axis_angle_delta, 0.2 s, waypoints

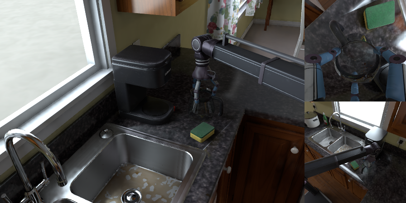R 450 721 1027, -11 -9 -99, -44 90 -3, 91, tips 0 -49 146, 48 30 146, -48 26 147. Camera -589 401 1705, 73 41 -55, 46 -89 -6

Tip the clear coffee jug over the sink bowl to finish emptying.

position: 0.0 0.0 0.0; rotation: 0.54 0.84 -0.06 0.4; gripper: 7.7; thumb: 0.0 2.2 -0.4; index: -3.0 -1.9 -0.5; middle: 3.1 -1.6 -0.6
